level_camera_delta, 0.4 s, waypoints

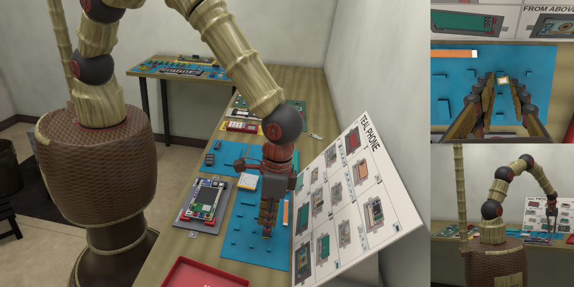R 138 538 516, 0 100 -1, -18 -1 -98, 25. Camera 577, 1 51 86, 100 -2 0

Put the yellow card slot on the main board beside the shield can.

R501509499501484500500
